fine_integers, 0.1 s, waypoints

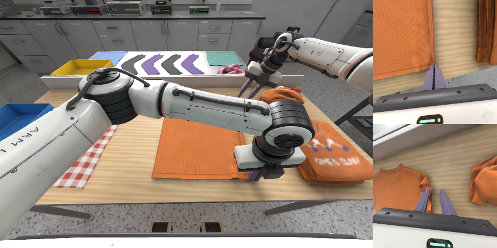R 648 -276 45, 13 23 -96, -29 -92 -26, 32. L 282 -213 23, 0 -21 -98, 1 -98 21, 3. Base. Head 0 49. Camera 148 0 428, 66 0 -75, 0 -100 0
64844,-27606,4541,-28488,4525,-1328,3238,28173,-21282,2336,29290,129,54,314,0,0,0,-15,8509

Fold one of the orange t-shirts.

64739,-27203,3509,-27778,3848,-1168,3238,28214,-21201,2339,29325,123,32,450,56,8,5,165,8488
